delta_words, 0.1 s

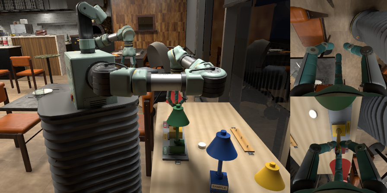R 143 367 949, 0 100 0, -79 0 62, 9, tips 0 -13 146, 11 5 145, -10 6 145. L -112 270 1396, 0 100 0, 40 0 -92, 29, tips 0 23 146, 20 -11 146, -19 -11 146. Base. Camera 559, -1 32 95, 100 3 0

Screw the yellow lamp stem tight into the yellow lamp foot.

R up 1 cw 36 close 9t500511494i486494492m512490492 L right 0 tipaway 0 close 1t500500500i500500500m500500500 B500500500
